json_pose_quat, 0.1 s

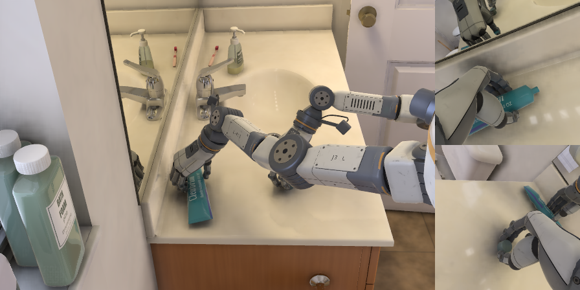R 486 36 20, -1 0 -100, 16 99 0, 20, tips 15 27 125, 24 60 126, 6 64 125, -10 40 66, -21 39 60. L 662 198 24, 14 -22 -97, -56 -82 11, 38, tips 15 -19 124, 21 -70 126, 4 -73 125, -12 -74 121, -28 -72 109. Camera -193 802 820, 65 -52 -56, -65 -76 -5
{"right": {"position": [0.486, 0.036, 0.020], "rotation": [0.005, -0.083, -0.997, 0.002], "gripper": 0.020, "thumb": [0.015, 0.027, 0.125], "index": [0.024, 0.060, 0.126], "middle": [0.006, 0.064, 0.125], "ring": [-0.010, 0.040, 0.066], "little": [-0.021, 0.039, 0.060]}, "left": {"position": [0.662, 0.198, 0.024], "rotation": [0.087, 0.950, -0.284, 0.100], "gripper": 0.038, "thumb": [0.015, -0.019, 0.124], "index": [0.021, -0.070, 0.126], "middle": [0.004, -0.073, 0.125], "ring": [-0.012, -0.074, 0.121], "little": [-0.028, -0.072, 0.109]}}

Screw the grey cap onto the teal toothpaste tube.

{"right": {"gripper": 0.003, "thumb": [0.016, 0.039, 0.121], "index": [0.023, 0.058, 0.124], "middle": [0.006, 0.060, 0.123], "ring": [-0.010, 0.040, 0.063], "little": [-0.021, 0.039, 0.057]}, "left": {"rotation": [0.087, 0.950, -0.284, 0.099], "gripper": 0.022, "thumb": [0.018, -0.055, 0.112], "index": [0.020, -0.053, 0.120], "middle": [0.004, -0.064, 0.122], "ring": [-0.012, -0.071, 0.121], "little": [-0.027, -0.071, 0.109]}}
